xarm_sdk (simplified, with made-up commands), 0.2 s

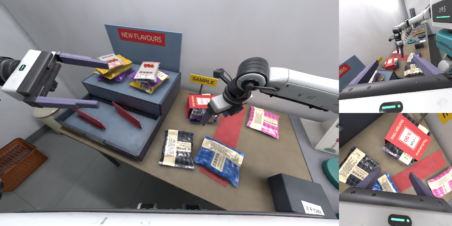R 462 -196 885, 25 -1 -97, 36 -93 10, 102. L 417 203 1097, 12 -97 -22, -96 -6 -27, 128. Base. Camera 148 1 1282, 65 1 -76, 1 -100 0
right.set_servo_cartesian([462.1, -195.5, 885.2, 174.0, -13.0, 22.7])
right.set_gripper_position(679)
left.set_servo_cartesian([416.7, 203.1, 1096.5, -130.0, -69.6, -134.5])
left.set_gripper_position(850)
base.move(0.0, 0.0, 0.0)

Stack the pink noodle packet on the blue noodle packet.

right.set_servo_cartesian([476.0, -249.2, 881.1, 173.3, -9.7, 28.7])
right.set_gripper_position(682)
left.set_servo_cartesian([416.7, 202.9, 1096.5, -130.1, -69.6, -134.4])
